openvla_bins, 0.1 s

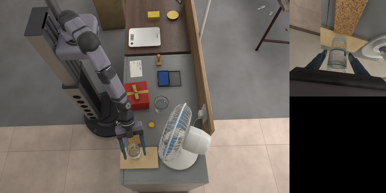R -49 290 1073, 17 92 35, 98 -20 3, 88. Camera 1162, -6 -44 -89

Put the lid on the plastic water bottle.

125 113 123 128 125 126 175
